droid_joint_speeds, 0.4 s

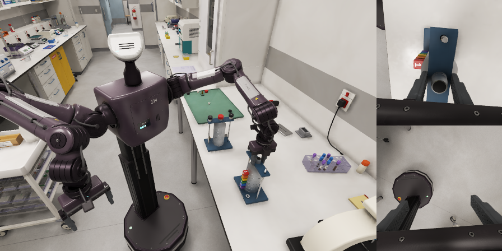R joints 15 133 -9 131 -66 37 130, 323 -378 314, 0 0 -100, 0 -100 0, 110. L joints 116 36 -128 79 -73 25 -85, 567 281 216, 0 0 -100, 57 82 0, 40. Torso joints 861. Base. Camera 778 -406 901, -56 58 -59, 72 69 -1

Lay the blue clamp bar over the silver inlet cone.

[0.01, 0.00, 0.00, 0.00, 0.00, 0.00, 0.00, 0.00, 0.00, -0.02, 0.00, -0.01, -0.01, 0.01, 0.00, 0.53, 0.000, 0.000, 0.000, 0.000]
